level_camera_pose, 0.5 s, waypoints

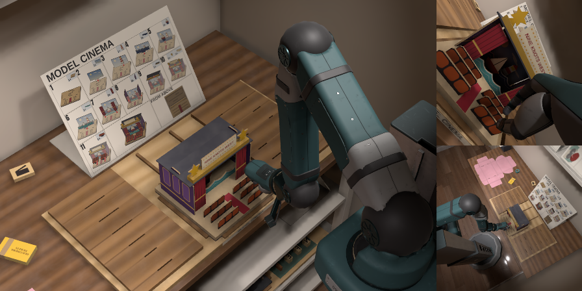R 98 1294 1088, 6 91 42, -69 -27 68, 2, tips 15 34 124, 15 60 126, 7 43 72. Base. Camera 1380, 0 73 69, 100 0 0
R525824522506591542431473568002t500500500i500500500m500500500 B500500500

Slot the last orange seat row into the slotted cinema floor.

R532810515513595529433487573002m500501502
